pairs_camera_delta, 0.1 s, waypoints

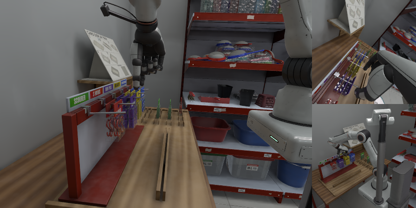R -61 -80 631, -11 96 24, 11 -22 97, 49, tips 21 18 177, 22 115 178, 9 62 106, -14 57 94, -30 56 84. Base. Camera 356, 4 -97 -24

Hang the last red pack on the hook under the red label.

position x=+50 y=-22 z=+98 rotation rx=+0.5 ry=+0.3 rz=-0.2 grip=+1 thumb thumb_x=+0 thumb_y=+0 thumb_z=+0 index index_x=-1 index_y=+0 index_z=+0 middle middle_x=+0 middle_y=+0 middle_z=-1 little little_x=+1 little_y=+0 little_z=+0 | base forward=+0 left=+0 turn_left=+0.0
